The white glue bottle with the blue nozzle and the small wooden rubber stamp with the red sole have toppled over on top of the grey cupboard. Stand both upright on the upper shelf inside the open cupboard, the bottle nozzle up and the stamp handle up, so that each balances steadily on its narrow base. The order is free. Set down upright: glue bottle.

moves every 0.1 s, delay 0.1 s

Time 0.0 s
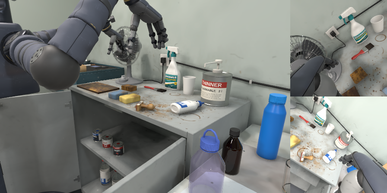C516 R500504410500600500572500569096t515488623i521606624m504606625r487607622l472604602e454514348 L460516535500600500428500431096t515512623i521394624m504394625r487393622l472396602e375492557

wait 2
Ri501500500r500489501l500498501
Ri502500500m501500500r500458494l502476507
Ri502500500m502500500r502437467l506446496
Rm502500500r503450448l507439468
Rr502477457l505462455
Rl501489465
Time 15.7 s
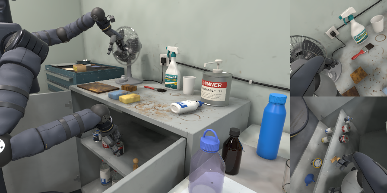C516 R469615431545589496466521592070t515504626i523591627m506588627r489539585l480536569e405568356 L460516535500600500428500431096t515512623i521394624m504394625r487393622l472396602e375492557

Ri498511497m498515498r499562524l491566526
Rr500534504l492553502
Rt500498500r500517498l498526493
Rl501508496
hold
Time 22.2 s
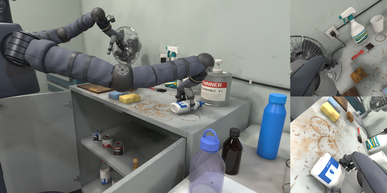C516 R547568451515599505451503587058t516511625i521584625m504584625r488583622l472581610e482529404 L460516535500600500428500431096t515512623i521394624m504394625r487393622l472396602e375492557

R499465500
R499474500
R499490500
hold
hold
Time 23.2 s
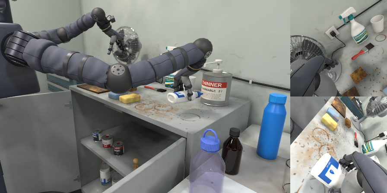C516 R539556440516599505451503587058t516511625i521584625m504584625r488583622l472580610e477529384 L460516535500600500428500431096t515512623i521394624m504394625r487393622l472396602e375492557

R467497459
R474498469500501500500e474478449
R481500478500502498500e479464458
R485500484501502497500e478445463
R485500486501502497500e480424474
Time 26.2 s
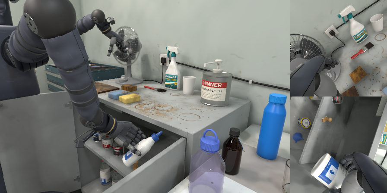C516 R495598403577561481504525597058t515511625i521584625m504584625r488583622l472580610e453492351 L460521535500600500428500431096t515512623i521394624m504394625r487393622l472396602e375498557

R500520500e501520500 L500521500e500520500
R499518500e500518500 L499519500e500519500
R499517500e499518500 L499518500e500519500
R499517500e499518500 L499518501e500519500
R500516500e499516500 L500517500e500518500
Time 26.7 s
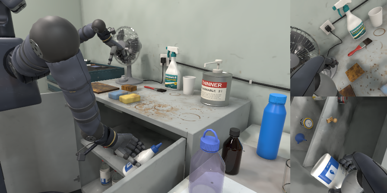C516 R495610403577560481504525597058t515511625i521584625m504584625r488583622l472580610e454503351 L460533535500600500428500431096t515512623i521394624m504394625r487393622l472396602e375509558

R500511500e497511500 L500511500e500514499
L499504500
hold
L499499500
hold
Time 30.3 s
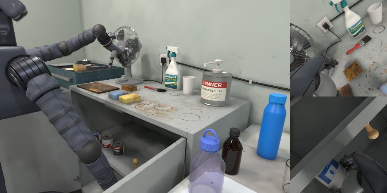C516 R515664454599483498503503600058t515510625i520584625m504584625r488583621l472580610e448596403 L460537535500600500428500431096t515512623i521394624m504394625r487393622l472396602e375512557

R500503500
R500500500
hold
hold
hold
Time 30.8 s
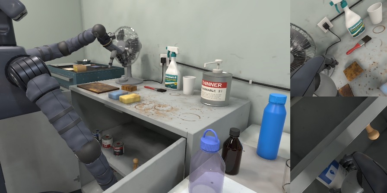C516 R515664454599483498503503600058t515510625i520584625m504584625r488583621l472580610e448596403 L460537535500600500428500431096t515512623i521394624m504394625r487393622l472396602e375512557

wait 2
Rt499520497i500489499m501493499r500497500
Rt500509499i500495500m501497500r500499500
Rt500499500i500501500m500501500r500501500
Rt500499500i500502500m500502500r500502500l500502500
Rt500498500i500503500m500503500r500503500l500503500
Rt500497500i500504500m500504500r500504500l500504500
Rt500494500i500506500m500506500r500507500l500510499
hold
Rt500497500i501502500l500506499
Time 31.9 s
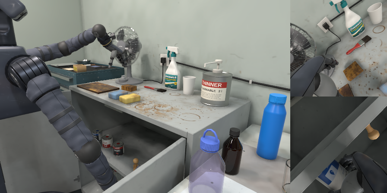C516 R515664454599483498503503600072t515503624i520590625m504590625r488590621l472589609e448596403 L460537535500600500428500431096t515512623i521394624m504394625r487393622l472396602e375512557

Rl500502499
R499500500t500499500i501502500m500502500r499502500l500503499
R495499500t500496500i500505500m500505500r499505500l500506498
R490499500t500496500
R483499500
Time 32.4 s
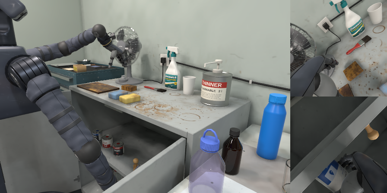C516 R514664454599484498503503600080t515499624i521595625m504595626r487595621l472595607e448596402 L460537535500600500428500431096t515512623i521394624m504394625r487393622l472396602e375512557

R475499501
R467499501
R462498501
R463498500
R468498500
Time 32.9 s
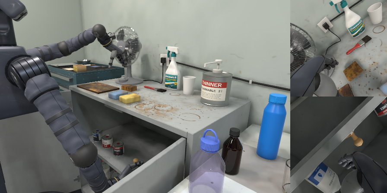C516 R497663454599484497503503600084t515497624i521596625m504596625r487596621l473596607e445597395 L460537535500600500428500431096t515512623i521394624m504394625r487393622l472396602e375512557

R476498501
R483499501e498501500
R491500500
hold
hold
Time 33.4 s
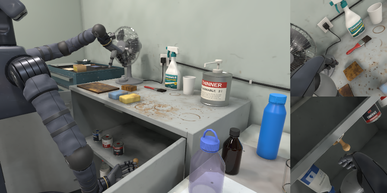C516 R488663454599484497503503600084t515497624i521596625m504596625r487596621l473596607e444597394 L460537535500600500428500431096t515512623i521394624m504394625r487393622l472396602e375512557

hold
hold
hold
hold
hold
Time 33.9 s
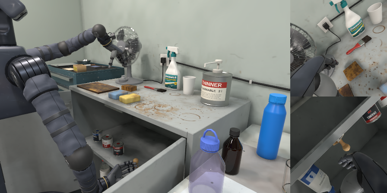C516 R488663454599483498503503600084t515497624i521596625m504596625r487596621l473596607e444597394 L460537535500600500428500431096t515512623i521394624m504394625r487393622l472396602e375512557

hold
hold
hold
hold
hold
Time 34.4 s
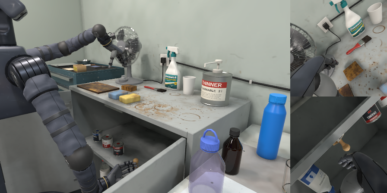C516 R488663454599483498503503600084t515497624i521596625m504596625r487596621l473596607e444597394 L460537535500600500428500431096t515512623i521394624m504394625r487393622l472396602e375512557

done
